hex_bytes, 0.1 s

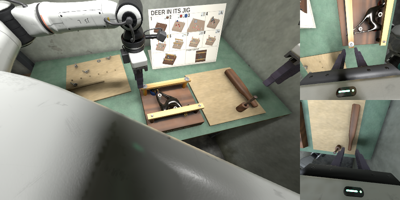R 506 379 314, 0 100 0, 98 0 22, 44. L -48 398 331, 0 100 0, 29 0 -96, 36. Base. Head 25 59. Camera 541, 0 86 51, 100 0 0

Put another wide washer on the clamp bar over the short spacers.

800800800800800800A806E076B8378088066D5B3F800800800800800
